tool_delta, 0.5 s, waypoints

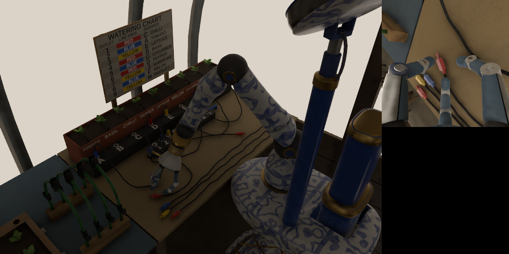R -140 1004 911, -44 79 -43, 57 61 55, 45, tips 0 -30 147, 26 15 147, -27 15 146. Base. Camera 1037, -1 62 79, 100 1 0

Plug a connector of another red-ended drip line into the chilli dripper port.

R499498484500503503501t500500500i500500500m500500500 B500500500
